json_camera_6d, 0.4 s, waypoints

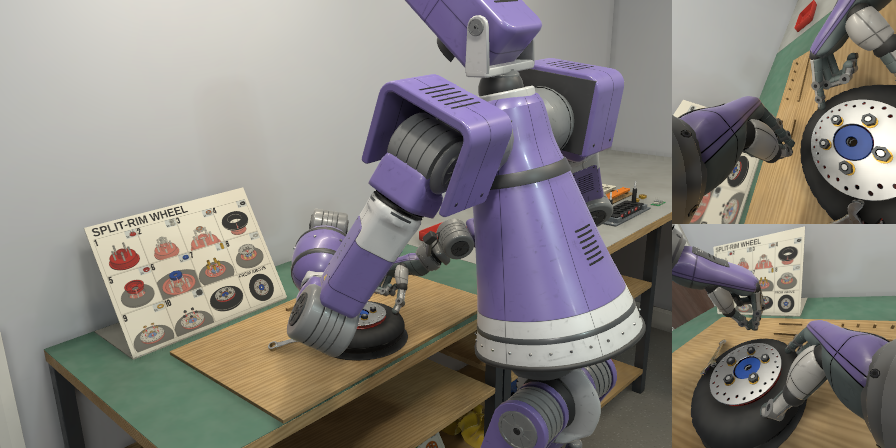R 93 175 1530, -44 88 -18, -70 -21 69, 63, tips 18 -9 122, 15 96 126, 6 43 74, -10 40 66. L -29 150 1514, -19 91 36, -8 36 -93, 0, tips 15 -42 124, 24 -51 125, 6 -50 125, -10 -41 61. Base. Camera 709, -5 -95 -31
{"right": {"position": [0.093, 0.175, 1.530], "rotation": [-0.564, -0.433, -0.704, -0.696, -0.210, 0.686], "gripper": 0.063, "thumb": [0.018, -0.009, 0.122], "index": [0.015, 0.096, 0.126], "middle": [0.006, 0.043, 0.074], "ring": [-0.010, 0.040, 0.066]}, "left": {"position": [-0.029, 0.150, 1.514], "rotation": [0.978, 0.207, -0.004, -0.079, 0.356, -0.931], "gripper": 0.000, "thumb": [0.015, -0.042, 0.124], "index": [0.024, -0.051, 0.125], "middle": [0.006, -0.050, 0.125], "ring": [-0.010, -0.041, 0.061]}, "base": [0.000, 0.000, 0.000]}

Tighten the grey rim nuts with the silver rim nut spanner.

{"right": {"position": [0.094, 0.178, 1.529], "rotation": [-0.570, -0.431, -0.700, -0.696, -0.200, 0.690], "gripper": 0.065, "thumb": [0.016, -0.010, 0.123], "index": [0.014, 0.095, 0.126], "middle": [0.006, 0.043, 0.073], "ring": [-0.010, 0.040, 0.065]}, "left": {"position": [-0.044, 0.163, 1.483], "rotation": [0.999, 0.032, -0.043, -0.053, 0.440, -0.897], "gripper": 0.021, "thumb": [0.015, -0.028, 0.124], "index": [0.024, -0.064, 0.125], "middle": [0.006, -0.065, 0.125], "ring": [-0.010, -0.040, 0.066]}, "base": [0.000, 0.000, 0.000]}
